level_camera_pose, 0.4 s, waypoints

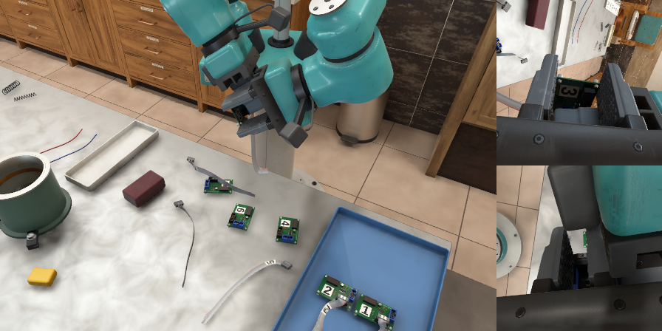R 14 344 525, 53 81 -24, -18 -17 -97, 16. L -18 345 484, -87 48 8, -46 -86 21, 39. Camera 1395, -1 68 73, 100 1 0
R504586381553581476482483403016 L496586371413548508454414521039

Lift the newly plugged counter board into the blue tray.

R503586381553582477483484403031 L496586371413549508454414521026
